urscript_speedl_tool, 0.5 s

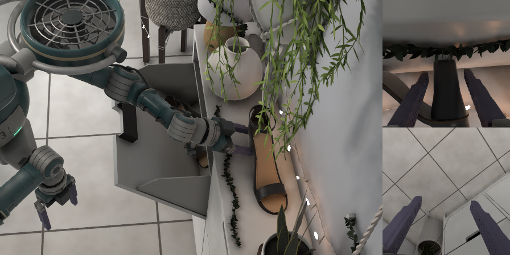R -276 1351 743, 0 100 0, 63 0 78, 80. L 214 1270 915, 85 50 19, -22 0 98, 58. Camera 2197, 3 80 60, 100 -4 0

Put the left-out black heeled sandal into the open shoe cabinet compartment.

speedl(in_tool([0.000, 0.000, 0.000, 0.00, 0.00, 0.00]), a=5) # right
rq_move(0) # right
speedl(in_tool([0.000, 0.000, 0.000, 0.00, 0.00, 0.00]), a=5) # left
rq_move(164) # left
